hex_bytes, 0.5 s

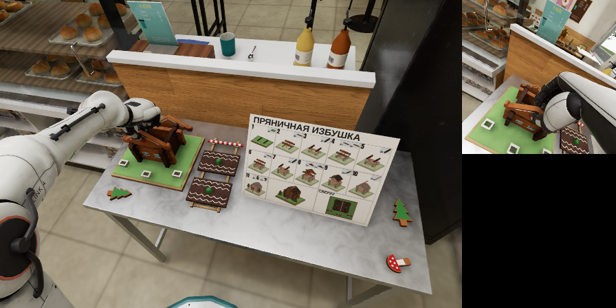R -375 652 606, -17 98 7, 26 -2 97, 12, tips 21 50 176, 33 84 178, 9 84 178, -15 61 79, -32 60 72. Base. Camera 837, -7 80 60, 100 9 0

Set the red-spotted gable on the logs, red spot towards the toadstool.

7E18058927EC8057FDE8F7F478D81B80184080E7FE83E818800800800800800800800800800
